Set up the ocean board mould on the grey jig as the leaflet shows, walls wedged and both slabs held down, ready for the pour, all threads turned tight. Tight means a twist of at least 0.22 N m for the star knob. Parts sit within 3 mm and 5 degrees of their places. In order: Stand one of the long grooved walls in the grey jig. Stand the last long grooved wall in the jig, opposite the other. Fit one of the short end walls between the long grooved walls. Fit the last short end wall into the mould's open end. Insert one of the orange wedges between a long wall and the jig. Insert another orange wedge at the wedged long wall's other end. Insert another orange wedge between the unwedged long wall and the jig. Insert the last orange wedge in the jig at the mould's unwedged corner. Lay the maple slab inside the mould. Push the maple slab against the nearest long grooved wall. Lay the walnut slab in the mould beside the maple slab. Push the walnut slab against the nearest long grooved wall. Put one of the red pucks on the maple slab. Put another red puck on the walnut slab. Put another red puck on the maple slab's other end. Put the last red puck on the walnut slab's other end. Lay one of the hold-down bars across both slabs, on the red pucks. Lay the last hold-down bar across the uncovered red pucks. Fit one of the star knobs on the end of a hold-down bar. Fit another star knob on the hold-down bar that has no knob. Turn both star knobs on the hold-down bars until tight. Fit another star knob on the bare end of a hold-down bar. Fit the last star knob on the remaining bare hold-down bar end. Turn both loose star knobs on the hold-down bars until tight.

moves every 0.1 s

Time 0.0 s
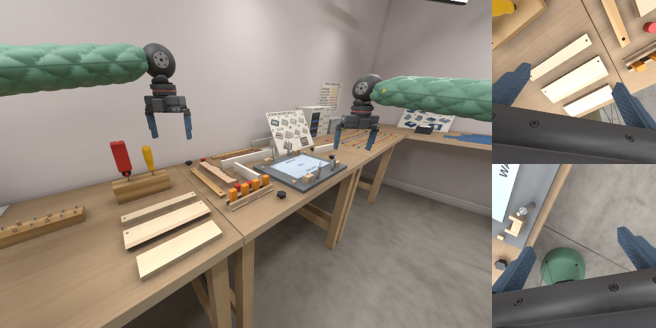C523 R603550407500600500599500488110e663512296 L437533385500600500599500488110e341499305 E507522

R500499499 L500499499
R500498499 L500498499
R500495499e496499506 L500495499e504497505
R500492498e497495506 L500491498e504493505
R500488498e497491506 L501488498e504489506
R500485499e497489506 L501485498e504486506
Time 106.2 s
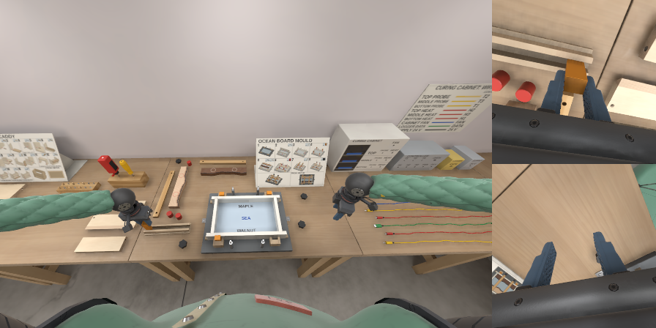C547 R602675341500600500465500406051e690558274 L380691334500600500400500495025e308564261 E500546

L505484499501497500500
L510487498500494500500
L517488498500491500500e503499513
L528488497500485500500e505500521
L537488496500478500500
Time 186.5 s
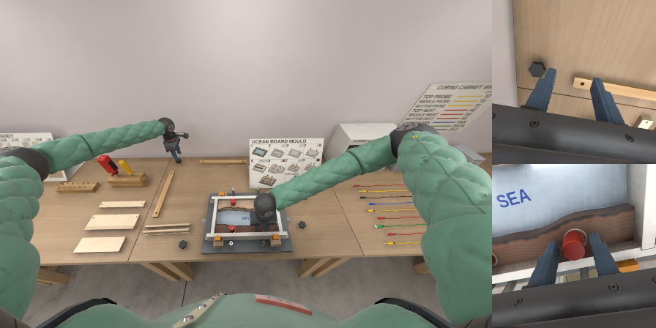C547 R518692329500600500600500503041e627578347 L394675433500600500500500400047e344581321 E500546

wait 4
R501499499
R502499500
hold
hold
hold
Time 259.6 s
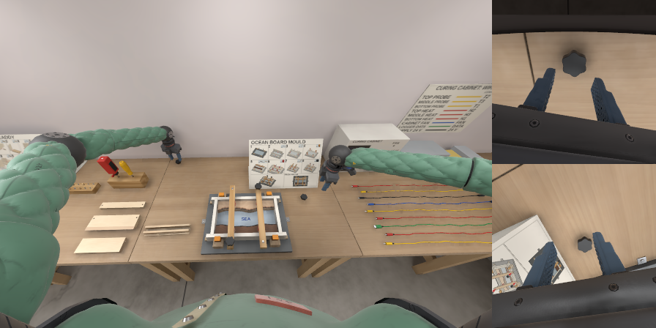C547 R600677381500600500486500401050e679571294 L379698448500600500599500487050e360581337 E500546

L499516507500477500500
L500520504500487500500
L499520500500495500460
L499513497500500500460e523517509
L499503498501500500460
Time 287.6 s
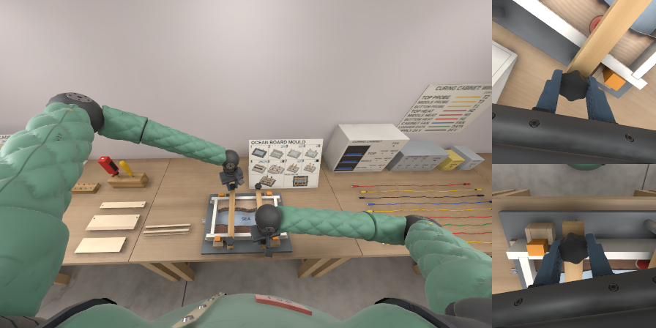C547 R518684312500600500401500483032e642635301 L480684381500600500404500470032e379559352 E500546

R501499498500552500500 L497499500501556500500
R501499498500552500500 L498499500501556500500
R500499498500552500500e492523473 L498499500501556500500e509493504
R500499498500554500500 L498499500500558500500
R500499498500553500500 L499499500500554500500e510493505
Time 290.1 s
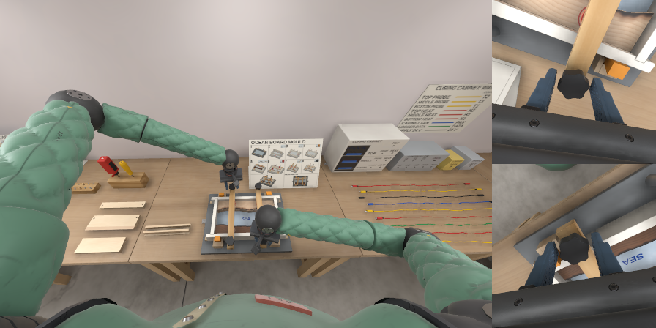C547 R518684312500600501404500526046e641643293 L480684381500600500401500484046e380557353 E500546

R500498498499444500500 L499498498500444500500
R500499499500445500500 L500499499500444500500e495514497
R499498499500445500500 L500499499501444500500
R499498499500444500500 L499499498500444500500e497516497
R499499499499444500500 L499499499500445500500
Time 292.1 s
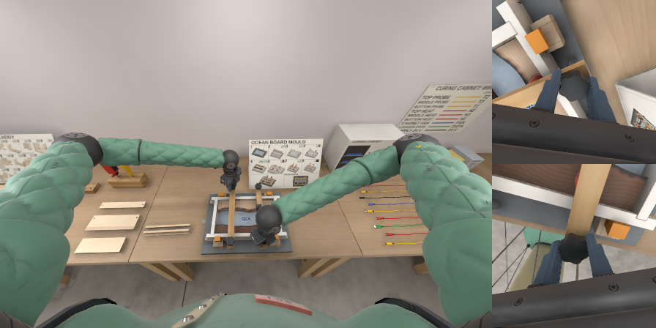C547 R518684312500600500587500550032e631585343 L480684381500600500558500581032e369584341 E500546

R501499499500500500490 L500498498500500500466
R501499499500500500490
R501499499500500500490
R501499499500508500500 L499498498500508500500
R501499499500529500500 L499498498500529500500
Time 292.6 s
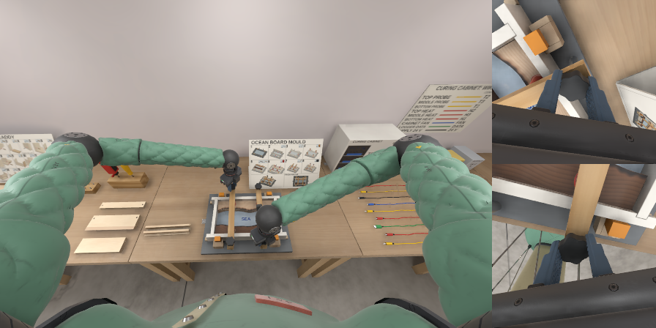C547 R518684312500600500588500547032e631585343 L480684381500600500561500579032e369584341 E500546

R501499499500549500500 L499498498500549500500e508488508
R501499499500558500500 L500498498500557500500
R501499499500559500500 L499498497500559500500e508486508
R501499499500560500500 L499498497500561500500e508485508
R501499499500559500500 L498498497500560500500
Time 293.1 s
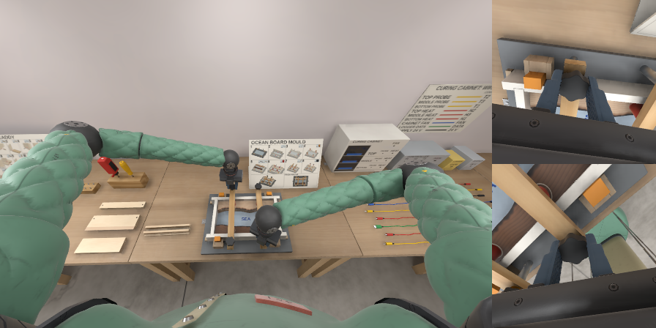C547 R518684312500600500583500444032e638602331 L480684381500600500598500483032e371577345 E500546

R501499499500559500500e510527477 L498498497500559500500e508487508
R501499499500559500500 L498498497500558500500
R501499499500560500500 L497498497500559500500e509487507
R501499499500559500500 L497498498500559501500
R501499499500559500500 L497498498500560501500e510488507
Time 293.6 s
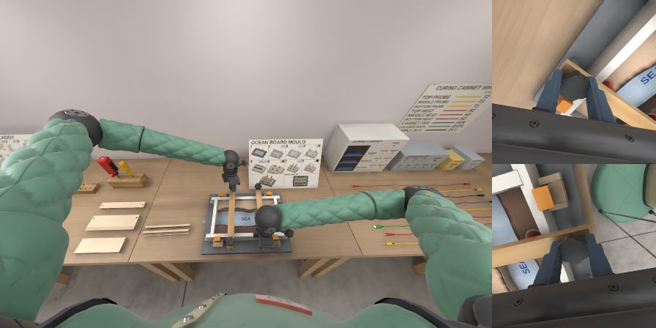C547 R517684312500600500492500400032e642617318 L481684381500600500534500406032e374569348 E500546

R501499499500558500500 L497498498500558501500e510488507
R501499499500558500500 L497498498500558501500
R501499498500556500500e502523476 L497498499500557501500e509488506
R501499498500557500500 L497498499500557501500
R501499498500558500500 L497498499500558500500e510488506
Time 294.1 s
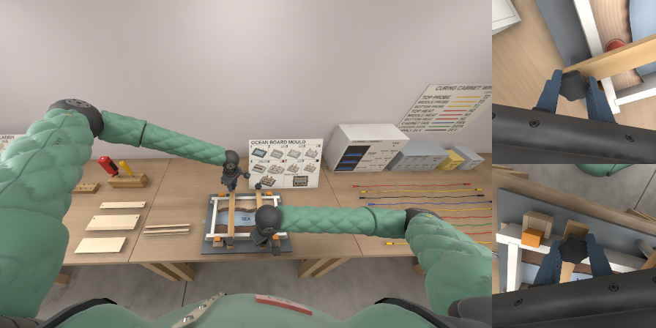C547 R518684312500600500410500456032e642631305 L481684381500600500437500422032e377562351 E500546

R501499498500556500500 L497498499500557500500
R501499498500556500500 L497498500500557500500e509490505
R501499498500557500500 L497498500501557500500
R501499498500557500500 L498498500501557500500e510491505
R500499498500556500500 L498498500500556500500
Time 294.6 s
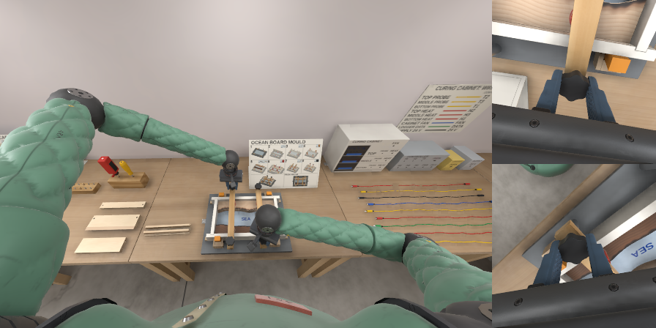C547 R518684312500600500415500553032e640646290 L480684381500600500401500513032e381556353 E500546

R500499498500557500500e489526470 L498498500500557500500e510492505
R500499498500557500500 L498498500501557500500
R500499498500555500500 L499499500500554500500e502504501
R500499498500549500500 L499498500500547500500e496513498
R500499499500537500500 L499498500500534500500
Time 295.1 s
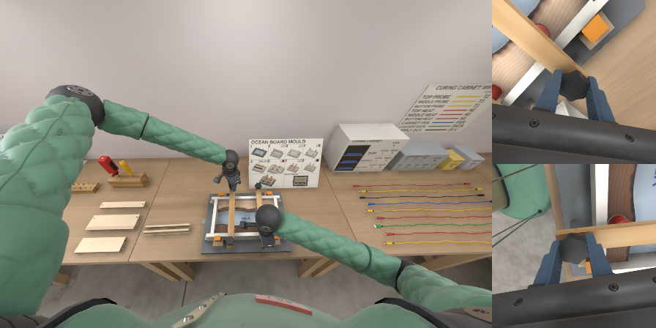C547 R518684312500600500493500600032e633659273 L480684381500600500451500587032e382554354 E500546

R500499499500520500500 L499498499500517500500
L500498499500505500500
hold
hold
R500499499500500500514 L500498499500500500514
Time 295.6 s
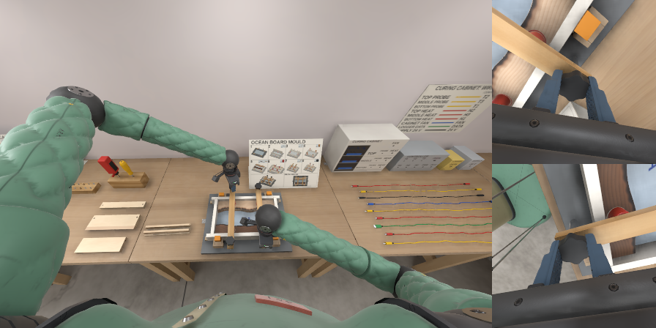C547 R518684313500600500503500600032e631662269 L480684381500600500458500591032e382555354 E500546

hold
hold
L499499499
R500499499500488500500 L499499499500488500500
R500498499501467500500 L499499499500466500500e498508499
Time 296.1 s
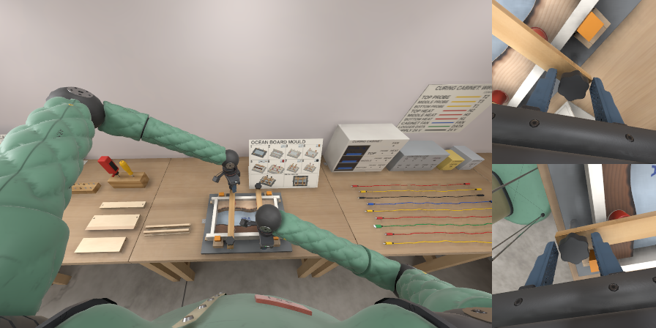C547 R518684313500600500490500599046e632661270 L480684381500600500446500584046e381555354 E500546

R500498499501451500500 L500499499501451500500
R500499499500445500500 L500499499501446500500
R500499499499444500500 L500499498500445500500e496516497
R499498499500444500500 L499499498500443500500
R499498498500446500500 L500498499500445500500e496514497
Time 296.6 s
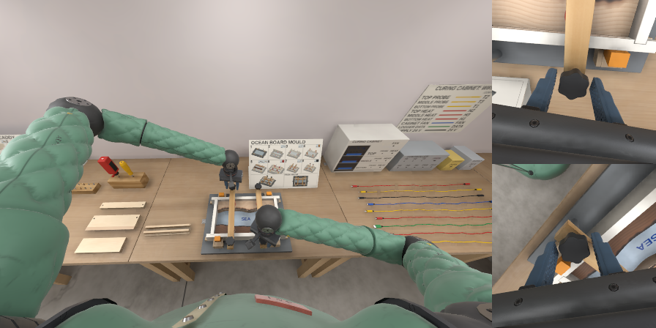C547 R518684312500600500416500554046e640647288 L480684381500600500401500512046e378561351 E500546

R499499498500444500500 L499499498500444500500
R500498499499443500500e507470534 L500498499501444500500e497513497
R500498499499443500500 L499499498501443500500
R500499499500443500500 L500498499500442500500e498515497
R499499499500442500500 L500499499500442500500
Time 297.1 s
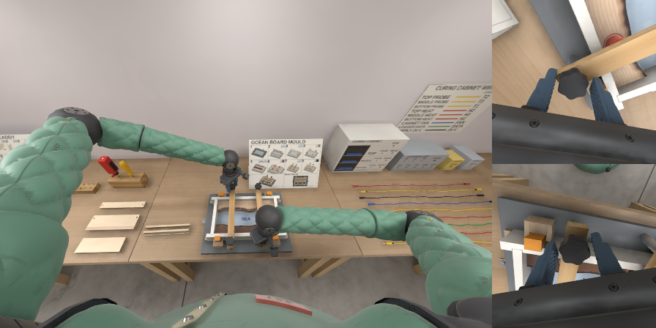C547 R518684312500600500416500446046e643633304 L480684381500600500448500415046e374567349 E500546

R499498499500441500500e501469530 L500499499500441500500e497516496
R499498499500442500500 L499499499500441500500
R500499499499441500500 L499499498500441500500e496517495
R500499498499442500500 L500499498501442500500
R500498499500442500500e496469527 L500499499501442500500e498517496
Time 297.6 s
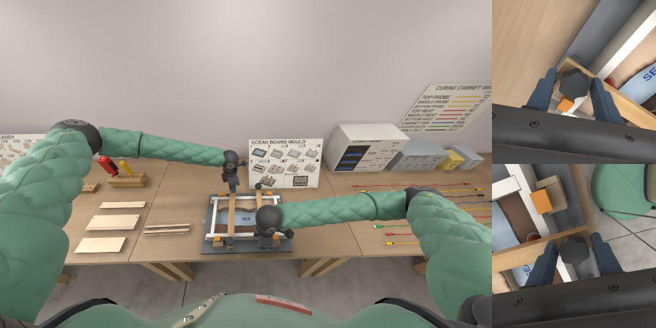C547 R518684312500600500507500400046e642618318 L480684381500600500550500414046e371575346 E500546

R499498499500442500500 L500498499500442500500
R499499499500442500500 L499499499500442500500e499518495
R500499499500441500500 L499499499500441500500
R500498499499442499500 L500498499501442500500e499517495
R500498499499441499500e488465527 L500499498501441500500
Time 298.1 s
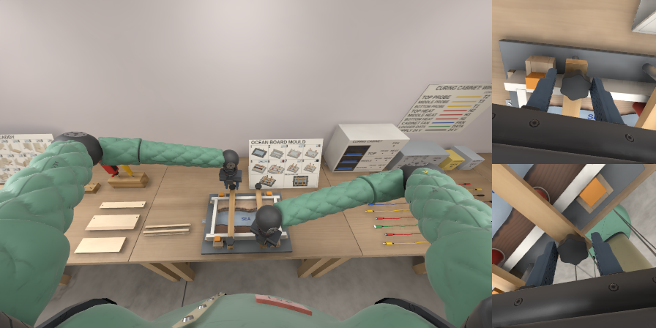C547 R518684312500600500585500448046e638602331 L480684381500600500600500491046e369584342 E500546

R499499499500442500500 L500499498500442500500
R500499499500443500500 L500499499500443499500e500519494
R500499498500448500500 L500499499500448499500
R500498499499457500460e487471518 L500498499501457500460
R500499498499475499460 L500499498501474500460
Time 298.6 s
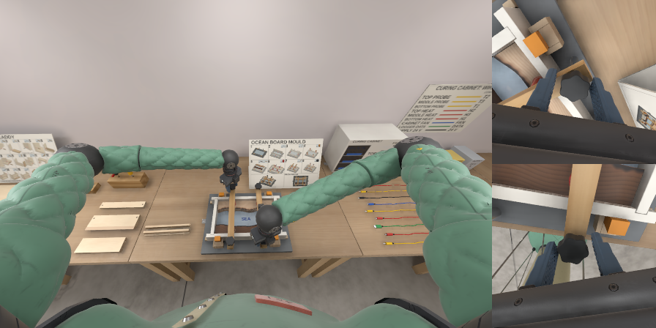C547 R518684312500600500591500541046e632586342 L480684381500600500564500577046e367592338 E500546

R500499499500491499460 L500499499500491500460
R500499498500499500460 L499499498500499500468
R501499499500500500490
R501499499500501500490
R501499499500505500490 L499499498500504500500
R500499499500524500500 L499499498500524500500e505493506
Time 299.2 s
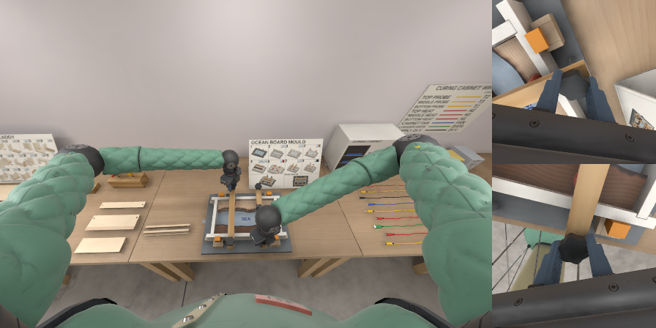C547 R518684312500600500588500547032e630585343 L480684381500600500558500582032e367593338 E500546

R500499499500545500500 L499499498500546500500
R501499499500557500500 L499499498500558500500e507484510
R501499499500560500500 L499499498500560501500
R501499499500559500500e514528476 L499499498500559501500e508485509
R501499499501560500500 L498499498500560501500
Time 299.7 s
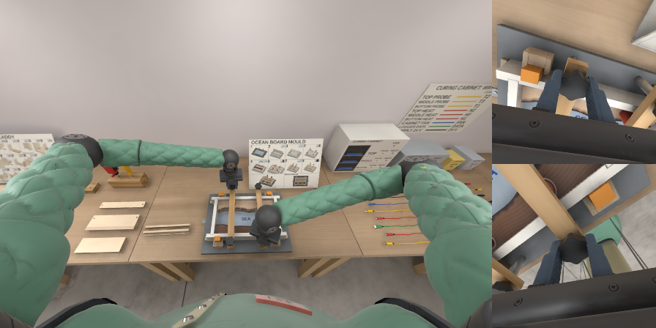C547 R518684312500600500589500455032e638601332 L480684381500600500600500500032e368584341 E500546

R501499499501560500500 L498499498500560501500e508484509
R501499499501558500500 L498499498500559501500
R501499499501560500500 L498500498500561501500e508484509
R501499499500559500500e507526476 L497499498500560500500
R501499499500560500500 L497500498500560500500
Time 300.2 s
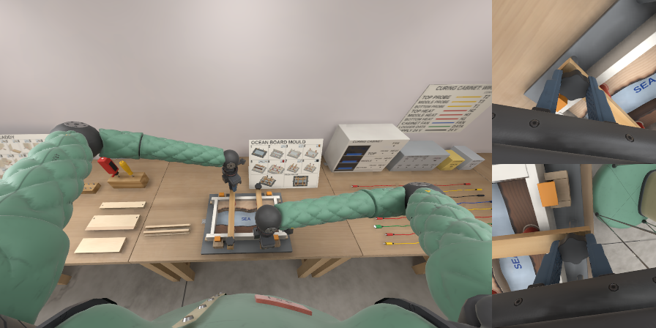C547 R518684312500600500515500401032e642617319 L481684381500600500557500418032e371576345 E500546

R501499499500560500500 L497500498500560501500e509486508
R501499499500559500500 L497500498501560500500
R501499498500558500500 L497500499501559500500e509487507
R501499498500559500500 L497500499501560501500
R501499498500560500500e498525474 L497500499501560500500e510487507
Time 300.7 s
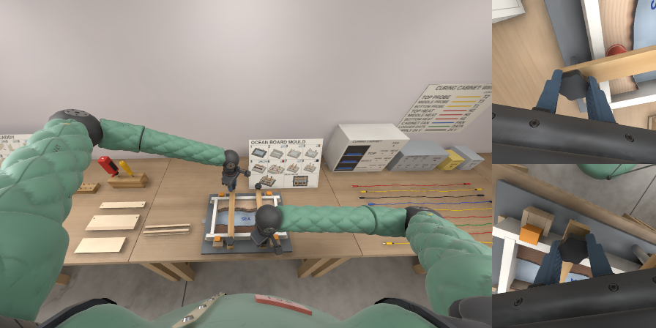C547 R517684312500600500415500448032e643632305 L480684381500600500447500415032e374568349 E500546

R501499498500560500500 L497500499501560500500
R501499498500558500500 L497500499501559500500
R501499498500557500500 L497500500501556500500e510489506
R501499498500560500500 L498500500501553500500
R501499498500560500500e490525472 L498500500501546500500
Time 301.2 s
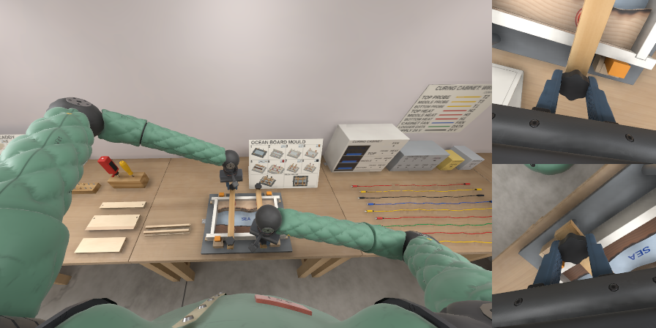C547 R518684312500600500408500539032e640646289 L480684381500600500400500491032e378561352 E500546

R500499498500554500500e494513487 L498500500500530500500
R500499498500544500500
R500499498500526500500e497505494
hold
hold
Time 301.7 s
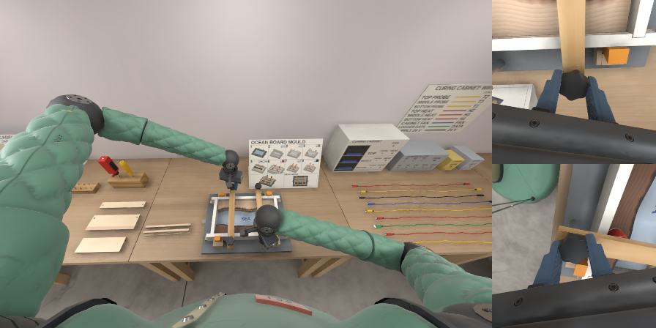C547 R518684313500600500455500589032e638650284 L480684381500600500403500523032e378560352 E500546

hold
R500499498500503500518 L498499500501503500518
hold
hold
hold
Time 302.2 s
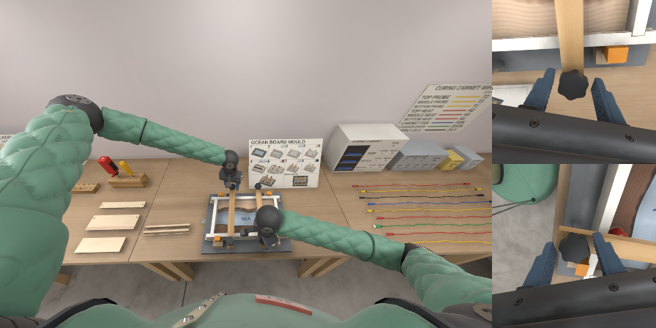C547 R518684312500600500457500590050e638651283 L480684381500600500403500525050e378560352 E500546

hold
L500499499
hold
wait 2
R502484500 L499486498
R506470503500500500506 L498473496
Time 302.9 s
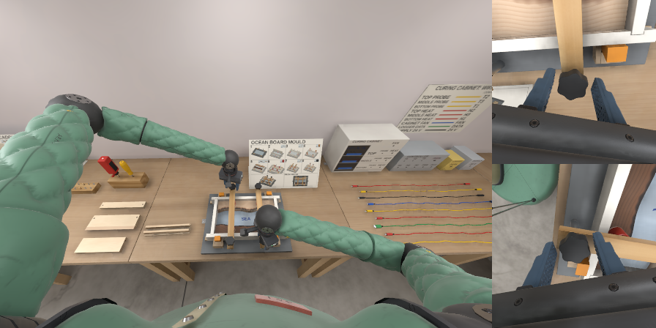C547 R518682312500600500457500591050e638650284 L480683381500600500403500526050e378559352 E500546

R519466512499500500500 L491469488
R532471521499500499522 L483474477500500500510
R544472529499500499500 L475477466
R550471531499500500508 L468477460500500500521e467485479
R553470531500500500500 L464479456e465485476
